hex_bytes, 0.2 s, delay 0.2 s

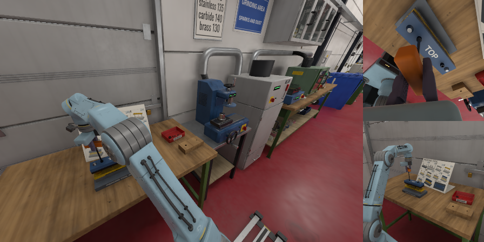R -400 368 447, -1 100 1, -12 -1 99, 21. Base. Camera 585, 0 48 88, 100 0 0

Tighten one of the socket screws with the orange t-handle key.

8048038017ED7F4899FFF800800800
